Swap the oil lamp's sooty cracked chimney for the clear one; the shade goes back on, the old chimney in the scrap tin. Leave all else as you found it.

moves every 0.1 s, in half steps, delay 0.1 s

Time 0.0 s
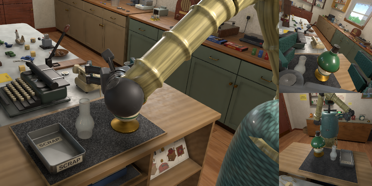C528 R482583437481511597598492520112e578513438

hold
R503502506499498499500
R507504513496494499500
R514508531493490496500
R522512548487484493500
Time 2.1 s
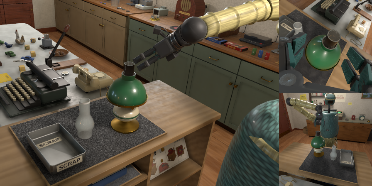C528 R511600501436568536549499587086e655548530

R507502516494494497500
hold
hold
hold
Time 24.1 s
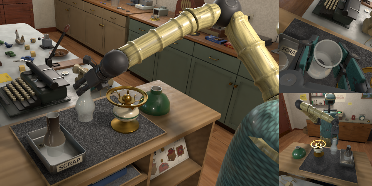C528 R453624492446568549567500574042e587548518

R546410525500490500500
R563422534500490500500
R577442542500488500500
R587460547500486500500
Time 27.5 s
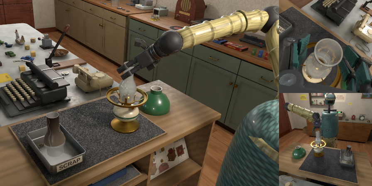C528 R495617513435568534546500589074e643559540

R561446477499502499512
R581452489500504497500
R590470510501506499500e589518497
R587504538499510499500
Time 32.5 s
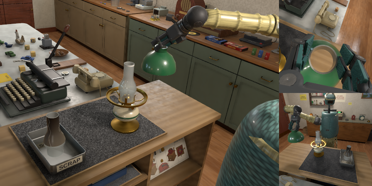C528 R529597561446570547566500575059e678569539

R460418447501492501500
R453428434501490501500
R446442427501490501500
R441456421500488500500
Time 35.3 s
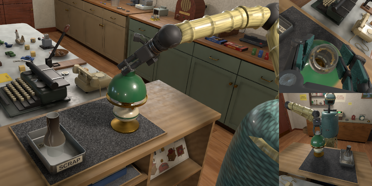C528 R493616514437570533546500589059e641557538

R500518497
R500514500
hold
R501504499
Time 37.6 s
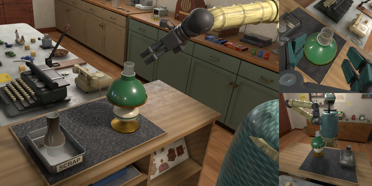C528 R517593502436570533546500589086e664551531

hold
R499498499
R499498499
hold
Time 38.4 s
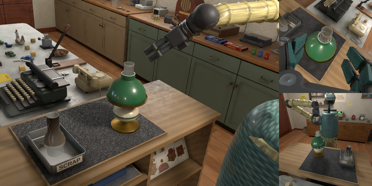C528 R519592501437570533546500589086e665551531

hold
hold
hold
hold
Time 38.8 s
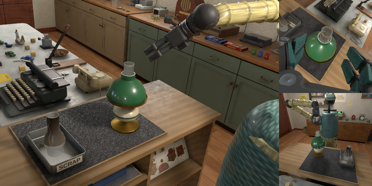C528 R519592501437570533546500589086e665551531

done
